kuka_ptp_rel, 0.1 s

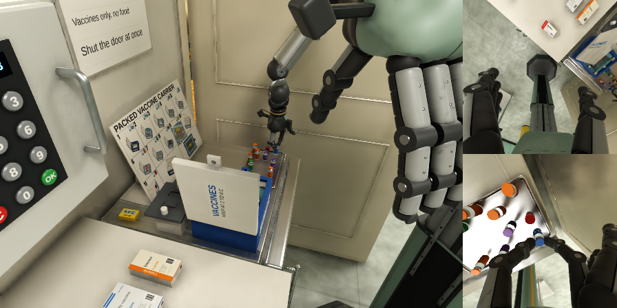R joints 69 106 -125 105 -41 -12 -129, 124 -608 66, -11 -7 -99, -83 -54 14, 12, tips 0 -16 145, 23 98 133, 0 14 147, -23 96 135. L joints 133 23 -96 114 -84 40 -89, 407 60 526, 0 0 -100, 0 -100 0, 126, tips 0 76 145, 23 -74 147, 0 -74 147, -23 -74 147. Torso joints 934. Base. Camera 595 230 665, -26 -78 -57, -95 31 1

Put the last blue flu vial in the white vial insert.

R: PTP_REL {A1 -0.53, A2 2.63, A3 3.99, A4 2.33, A5 -3.65, A6 0.06, A7 -0.26}
R: GRIP(0.0)
